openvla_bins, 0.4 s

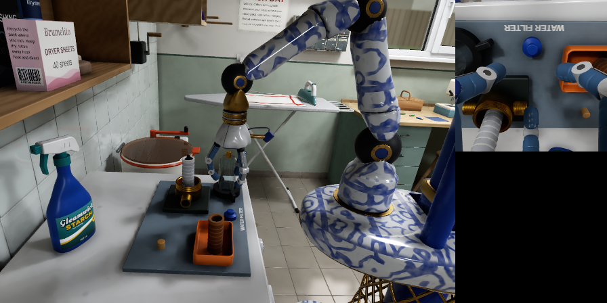R 8 65 781, -6 92 38, -49 31 -82, 58, tips 0 -37 147, 32 18 147, -32 18 147. Base. Camera 500, 6 -92 -38

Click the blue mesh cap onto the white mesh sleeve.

128 176 146 128 128 128 104 128 128 128 128 128 128 128 128 128 128 128 128
